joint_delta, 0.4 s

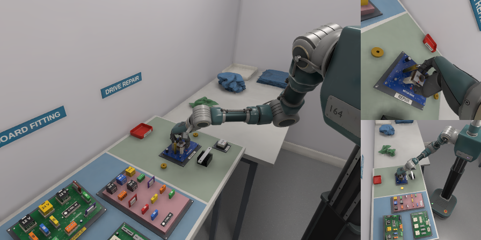R joints -21 26 19 105 -1 -67 39, 339 -480 44, -13 -13 -98, 69 -72 0, 40, tips 15 18 124, 23 73 126, 6 73 126, -10 40 66, -22 39 60. Torso joints 889. Base. Camera 542 304 681, -21 -82 -53, -97 24 1

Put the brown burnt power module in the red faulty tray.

R500500500501500500500489t500506500i500496500m500496500r500500500l500500500 B500500500
